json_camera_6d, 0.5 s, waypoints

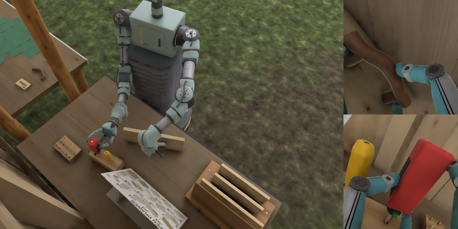R -390 173 1303, -37 76 -53, -93 -29 22, 76, tips 0 -9 143, 56 40 150, -45 41 150. L -115 207 1396, 1 39 92, -20 90 -38, 90, tips 0 -2 139, 64 -46 146, -64 -45 146. Base. Camera 2141, 2 -52 -86
{"right": {"position": [-0.390, 0.173, 1.303], "rotation": [-0.014, -0.575, -0.818, -0.931, -0.292, 0.221], "gripper": 0.076, "thumb": [0.000, -0.009, 0.143], "index": [0.056, 0.040, 0.150], "middle": [-0.045, 0.041, 0.150]}, "left": {"position": [-0.115, 0.207, 1.396], "rotation": [0.979, 0.183, -0.089, -0.203, 0.903, -0.378], "gripper": 0.090, "thumb": [0.000, -0.002, 0.139], "index": [0.064, -0.046, 0.146], "middle": [-0.064, -0.045, 0.146]}, "base": [0.000, 0.000, 0.000]}

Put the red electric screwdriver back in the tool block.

{"right": {"position": [-0.390, 0.177, 1.309], "rotation": [-0.012, -0.579, -0.815, -0.931, -0.291, 0.221], "gripper": 0.061, "thumb": [0.000, 0.023, 0.117], "index": [0.038, 0.016, 0.152], "middle": [-0.028, 0.010, 0.150]}, "left": {"position": [-0.116, 0.208, 1.397], "rotation": [0.979, 0.185, -0.090, -0.205, 0.900, -0.385], "gripper": 0.075, "thumb": [0.000, -0.030, 0.110], "index": [0.042, -0.020, 0.151], "middle": [-0.038, -0.018, 0.151]}, "base": [0.000, 0.000, 0.000]}
